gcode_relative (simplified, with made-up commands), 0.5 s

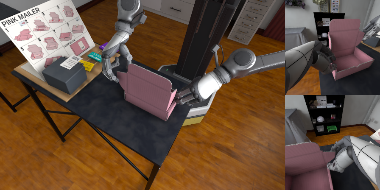R 698 -110 862, 17 50 -85, 86 -50 -12, 36, tips 14 25 134, 25 76 135, 7 77 136, -11 43 71. L 621 92 812, 10 -59 -80, -99 2 -14, 11, tips 17 -40 132, 25 -68 136, 7 -66 134, -11 -44 69. Base. Camera 1060 160 1308, -57 -28 -78, -52 85 7

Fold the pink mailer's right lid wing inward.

T1 G91 G1 X-50.1 Y7.9 Z-6.6 A2.2 B1.7 C-12.3 S35.7
T1 M100 (middle) 0.1 1.1 -0.7
T2 G91 G1 X0.0 Y0.0 Z0.0 A0.0 B0.0 C0.0 S18.6
